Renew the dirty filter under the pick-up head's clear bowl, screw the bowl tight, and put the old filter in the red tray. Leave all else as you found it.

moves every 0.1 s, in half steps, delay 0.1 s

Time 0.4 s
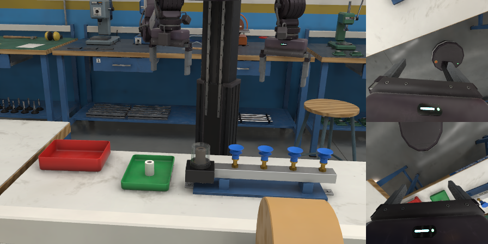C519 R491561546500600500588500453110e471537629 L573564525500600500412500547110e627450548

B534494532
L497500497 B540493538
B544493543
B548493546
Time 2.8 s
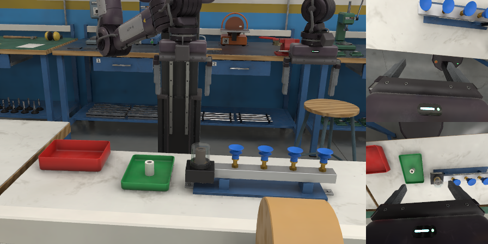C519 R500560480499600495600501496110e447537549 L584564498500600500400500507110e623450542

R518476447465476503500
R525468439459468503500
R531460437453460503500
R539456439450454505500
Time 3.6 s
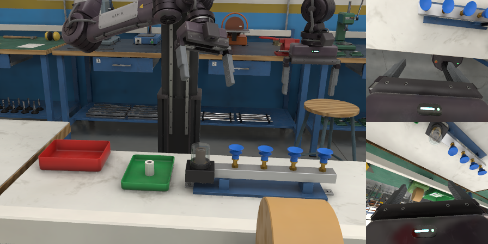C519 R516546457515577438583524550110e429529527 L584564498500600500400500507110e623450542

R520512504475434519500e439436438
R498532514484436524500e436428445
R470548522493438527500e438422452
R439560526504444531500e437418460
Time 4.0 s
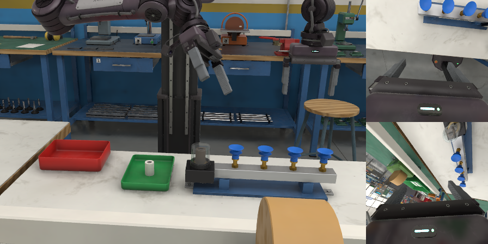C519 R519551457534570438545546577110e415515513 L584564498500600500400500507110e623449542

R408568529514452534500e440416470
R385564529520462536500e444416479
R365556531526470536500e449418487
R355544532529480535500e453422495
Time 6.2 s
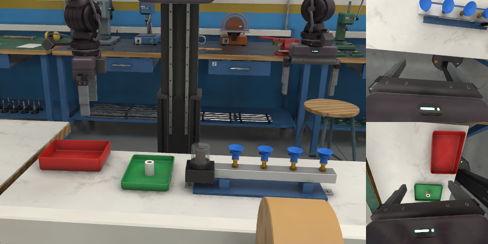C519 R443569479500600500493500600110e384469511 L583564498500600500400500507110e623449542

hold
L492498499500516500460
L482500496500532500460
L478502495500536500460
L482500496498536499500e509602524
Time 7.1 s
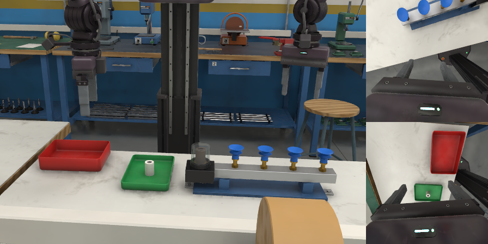C519 R443569479500600500493500600110e384469511 L577565495500600500411499546070e625475547

L466502489501562498500e486538466
L461502485501572498500e487520451
L457504484500580500500e486512447
L453504482500584500500e485512444
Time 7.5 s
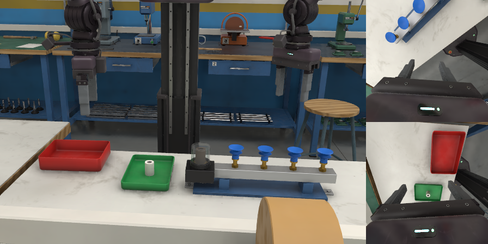C519 R442569478500600500493500600110e384468511 L570566492500600500440500580065e622483541

L452502480500588500500e480508439
L448504479500598500500e477506436
L442506477499606502500e471508436
L440504476499608502500e466510436
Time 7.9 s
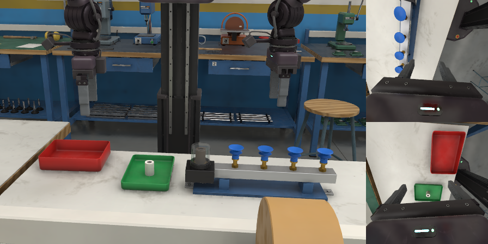C519 R443569479500600500493500600110e384469511 L560567487500600500506500600065e618485528

L440504478498608499500e464494429
L442506479498610499500e460476424
L442504477500608500500e456462422
L442504477500608500500e450452422
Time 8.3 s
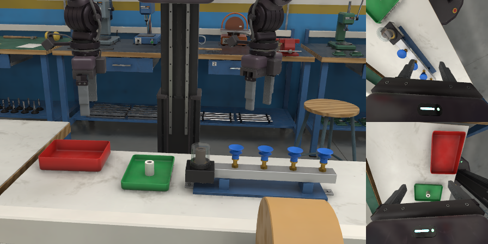C519 R442569478500600500493500600110e384469511 L547569482500600500578500563065e610483513

L442506477500608500500e446450427
L444506477500608500500e444468439
L444504477500610500500
L444506479500610500500
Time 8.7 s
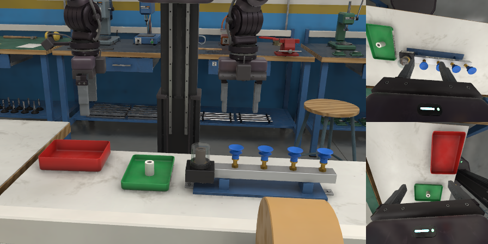C519 R442569478500600500493500600110e384469511 L534570476500600500599500485065e599474498

R499498502 L444506479499608502500
L444508477499608502500
L448510479500608500500
L455514483500608500500e442486470
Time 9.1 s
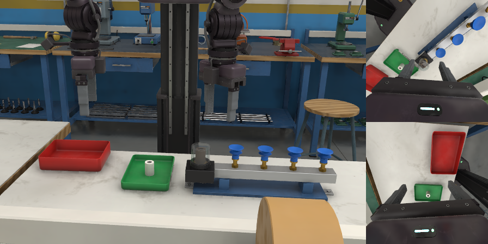C519 R442569478500600500493500600110e384469511 L522572470500600500555500416065e586474489

L463522486500608500500e450498479
L472528489499608502500
L482532496499600502500
L492530497500580500500
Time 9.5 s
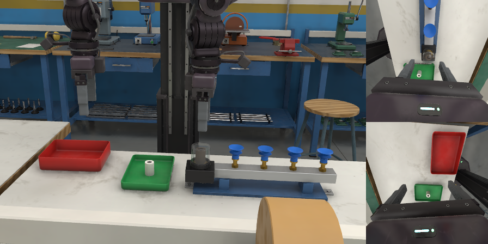C519 R442569478500600500493500600110e384468511 L513576467500600500486500401065e576473485

L498528499500566500500
L499534502500566500500
L501540503500566500500e471502492
L501546503499562502500e471500492
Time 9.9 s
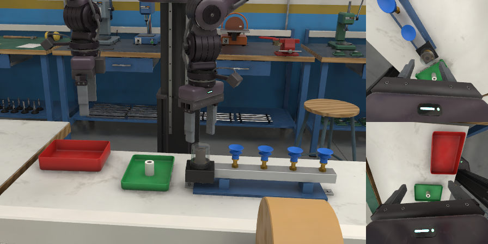C519 R442569478500600500493500600110e384468511 L511584466500600500427501432065e570473483

L499550502499556502500e455494489
L501544503500538500500e442486489
L502532501498518499500e454490493
L501518503e480502498
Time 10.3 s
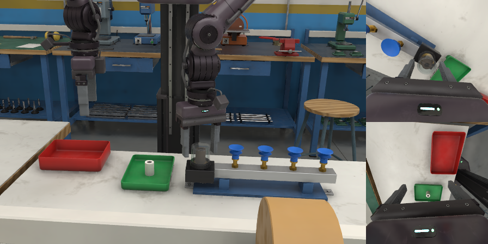C519 R442569479500600500493500600110e384468511 L511594466500600500407500464065e561471481

Le492502499
hold
L504500501500500500500
L503502503
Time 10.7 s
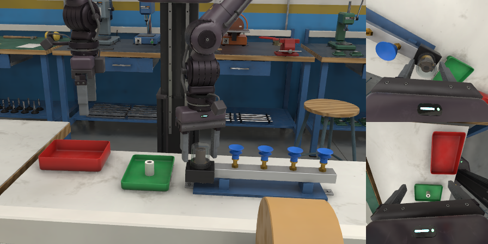C519 R442569478500600500493500600110e384468511 L511597466500600500405500468065e558470480

L501498503500500500469
hold
hold
hold
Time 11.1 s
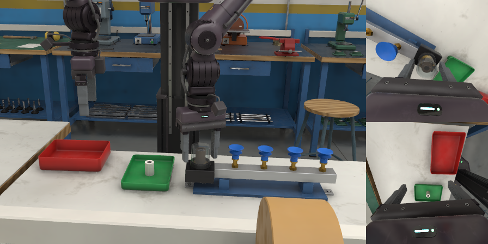C519 R442569478500600500493500600110e384468511 L511597466500600500405500468061e558471480

hold
hold
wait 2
L502500501500498500500
L502500501500476500500
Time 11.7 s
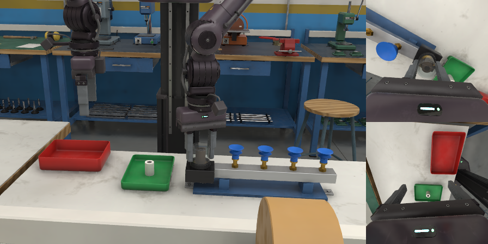C519 R442569478500600500493500600110e384468511 L512597466501600500405500468045e558471480

L502500501499446502500
L502500501499418502500
L502500501499398502500
L504500501499392502500
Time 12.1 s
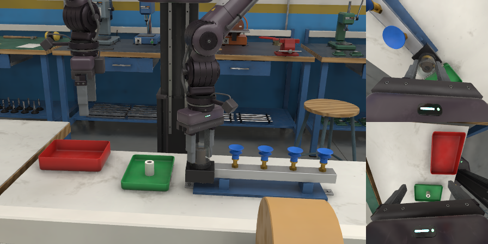C519 R442569478500600500493500600110e384468511 L511597466500600500430500429045e561474481

L503500503499390502500
L505500504500390500500
L505500504500392500500
L506500506500392500500
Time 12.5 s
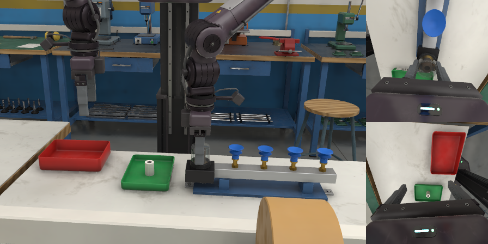C519 R442569478500600500493500600110e384468511 L511597465500600500506500400045e567481484

L506500508498390499500
L506500508500390500500
L505500510498392499500
L505500510498392499500
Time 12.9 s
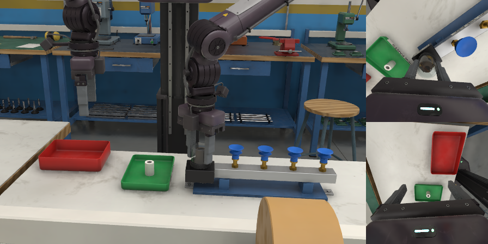C519 R442569478500600500493500600110e384468511 L511597465500600500578500438045e571489487

L503500511500392500500
L503500511500392500500
L502500513500392500500e501524511
L500500513500392500500
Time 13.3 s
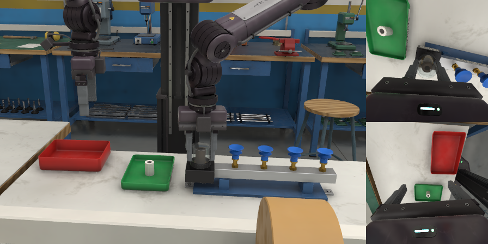C519 R442569478500600500493500600110e384468511 L512597464500600500599500516045e574495491

L498500512500392500500
L498500512500392500500
L496500511500392500500
L496500511500392500500
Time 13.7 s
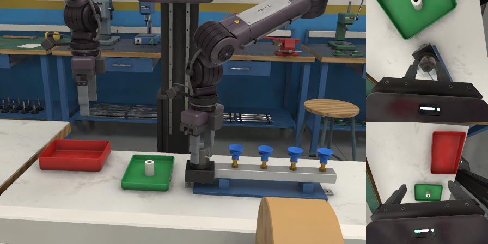C519 R442569478500600500493500600110e384468511 L512597465500600500554500584045e575500494

L495500509500392500500
L495500509500390500500
L496500507500390500500
L494500506500392500500e490520511
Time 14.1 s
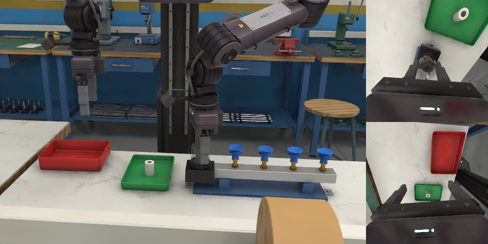C519 R442569478500600500493500600110e384468511 L512597465500600500484500599045e575506498

L494500504500392500500e491518510
L494500504500392500500
L495500503500392500500e491512508
L497500501500390500500e493506502
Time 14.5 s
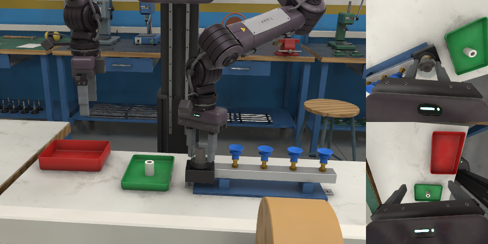C519 R442569479500600500493500600110e384469511 L512597466500600500411500546045e575511502

L497500501500392500500
L499500502500404500500
L500500500500420500500
L502500501500452500500
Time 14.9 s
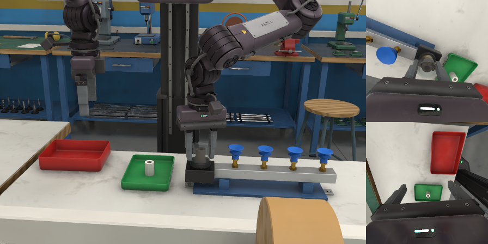C519 R442569478500600500493500600110e384469511 L512597466500600500404500472045e574514504

L502500501500482500500
hold
hold
L502500501500502500511
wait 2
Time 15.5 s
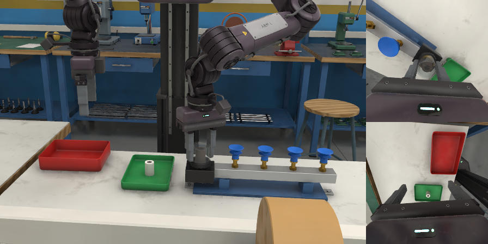C519 R442569479500600500493500600110e384469511 L511597466500600500409500458045e573515505

hold
hold
hold
L499498504500512500500
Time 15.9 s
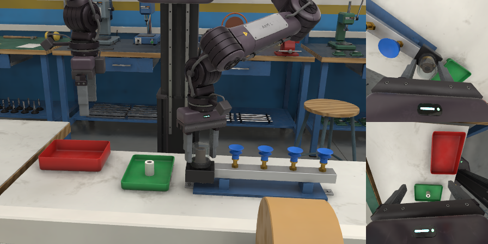C519 R442569478500600500493500600110e384469511 L512597465500600500409500458056e573515505

L499498504500540500500
L501498503499568502500
L501498503499590502500
L502498501498604499500e501474477
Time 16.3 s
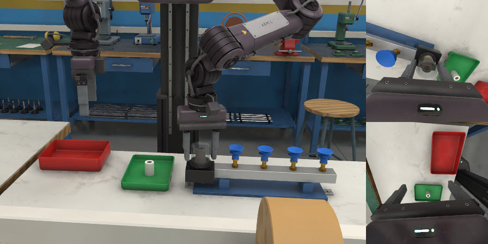C519 R442569478500600500493500600110e384469511 L512597466500600500400500495056e574514504

L502498501500608500500
L501498503500608500500
L501500504500608500500
L499498502500610500500
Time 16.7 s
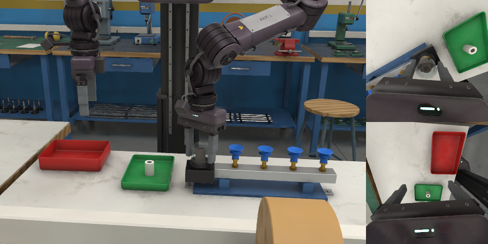C519 R442569478500600500493500600110e384468511 L512597466500600500421500562056e575509500

L502498501500610500500
L501498503500608500500e496472480
L501498503500608500500
L501498503500610500500
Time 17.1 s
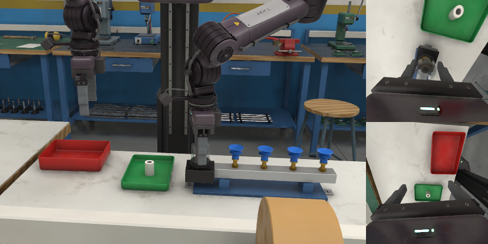C519 R442569478500600500493500600110e384468511 L512597466500600500504500600056e575503496

L501498503500610500500
L500498500500608500500
L501498503500608500500
L501498503500610500500e488468479
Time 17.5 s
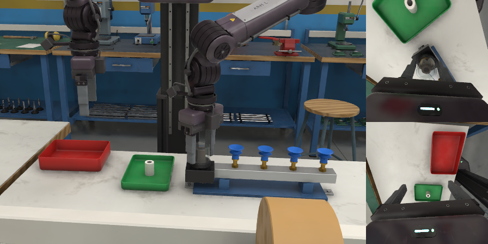C519 R442569478500600500493500600110e384468511 L512597466501600500577500564056e574498492

L501498503500610500500
L499498502500608500500
L501500503500608500500
L501500503500608500500
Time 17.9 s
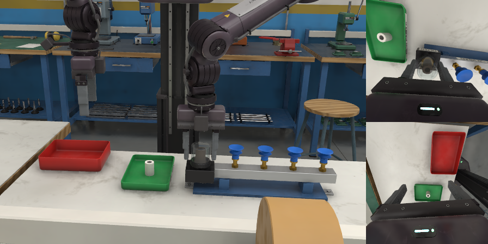C519 R442569478500600500493500600110e384468511 L511597466501600500599499486056e572491488

L501498503502608501500
L501498503502610501500
L502498501499610502500e480468485
L501498503499608502500
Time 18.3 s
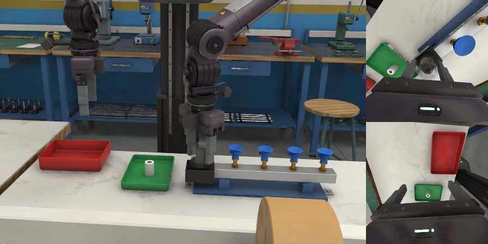C519 R442569478500600500493500600110e384468511 L512597466500600500556500417056e569485485

L501498503500608500500
L501498503500608500500e482482492
L502498501500610500500e492496497
L501500503500610500500
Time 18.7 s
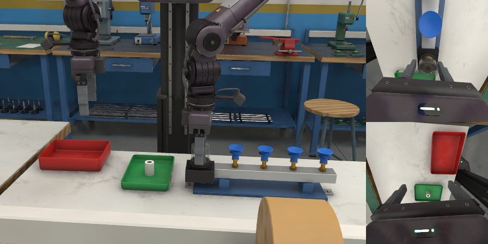C519 R442569478500600500493500600110e384468511 L512597466500600500477500403056e566479483

L501498503500608500500e481484494
L501496503500602500500
L501500503500588500500
L500500500500564500500e467470491
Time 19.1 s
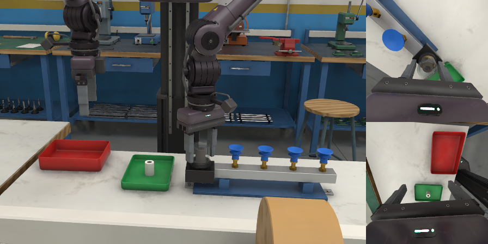C519 R442569478500600500493500600110e384468511 L512597466500600500414500449056e563475482

L502498501500532500500
hold
hold
hold
